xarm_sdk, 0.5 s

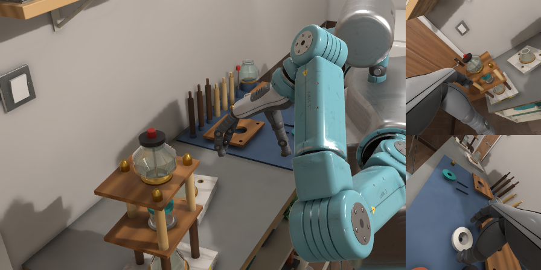R 225 -715 52, 1 0 -100, 77 64 1, 72, tips 15 3 124, 24 90 126, 7 90 125. L 341 269 401, 0 0 -100, -100 0 0, 96, tips 15 12 123, 21 -106 124, 4 -106 125. Base. Camera 280 1045 878, 17 -85 -50, -98 -17 -6
right.set_servo_cartesian([225.0, -714.7, 52.2, 179.7, 0.2, 129.4])
right.set_gripper_position(636)
right.move_thumb(15.2, 3.3, 124.4)
right.move_index(24.3, 90.2, 125.6)
right.move_middle(6.6, 90.2, 125.2)
left.set_servo_cartesian([340.9, 268.7, 401.3, 179.9, -0.1, -89.9])
left.set_gripper_position(850)
left.move_thumb(15.2, 12.0, 123.1)
left.move_index(21.2, -105.7, 124.2)
left.move_middle(4.1, -106.2, 125.3)
base.move(0.0, 0.0, 0.0)

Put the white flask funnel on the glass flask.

right.set_servo_cartesian([223.2, -714.2, 31.2, 180.1, -0.2, 128.9])
right.set_gripper_position(540)
right.move_thumb(15.2, 9.3, 124.4)
right.move_index(23.3, 86.2, 125.6)
right.move_middle(6.6, 85.2, 125.2)
left.set_servo_cartesian([340.7, 268.8, 401.2, 179.9, -0.1, -89.9])
